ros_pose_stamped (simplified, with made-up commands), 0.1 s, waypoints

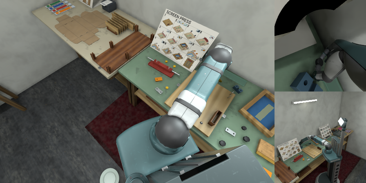R 457 -636 -22, -14 -15 -98, 73 -68 0, 11, tips 17 27 106, 18 61 107, 6 44 70. Base. Camera 2 150 766, 47 -18 -87, -35 -94 0
pose: {position: {x: 0.4571, y: -0.6363, z: -0.0216}, orientation: {x: 0.913, y: 0.395, z: -0.093, w: 0.042}}
gripper: {position: 0.0106}
thumb: {thumb_x: 0.0171, thumb_y: 0.0267, thumb_z: 0.1064}
index: {index_x: 0.0181, index_y: 0.0609, index_z: 0.1070}
middle: {middle_x: 0.0060, middle_y: 0.0436, middle_z: 0.0705}
base: {forward: 0.0000, left: 0.0000, turn_left: 0.000}

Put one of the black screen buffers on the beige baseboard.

pose: {position: {x: 0.4557, y: -0.6368, z: -0.0086}, orientation: {x: 0.916, y: 0.389, z: -0.092, w: 0.038}}
gripper: {position: 0.0067}
thumb: {thumb_x: 0.0170, thumb_y: 0.0288, thumb_z: 0.1054}
index: {index_x: 0.0182, index_y: 0.0580, index_z: 0.1063}
middle: {middle_x: 0.0061, middle_y: 0.0436, middle_z: 0.0656}
